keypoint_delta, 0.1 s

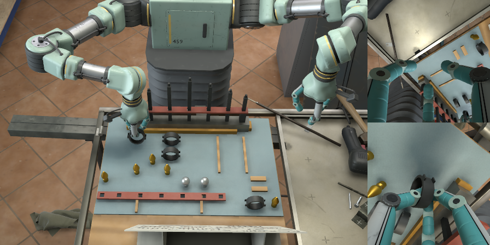R -155 1101 875, 0 100 0, 1 0 100, 1, tips 0 -13 146, 5 2 147, -8 3 147. L 369 912 794, -1 100 0, -8 0 -100, 46, tips 0 31 147, 27 -16 147, -26 -16 146. Base. Camera 1186, 0 77 64, 100 0 0

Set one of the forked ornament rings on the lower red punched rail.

R506448501502499504502499495t500501500i496499498m505498498 L500500500500500496501500505t500500500i500500499m500500500 B500500500
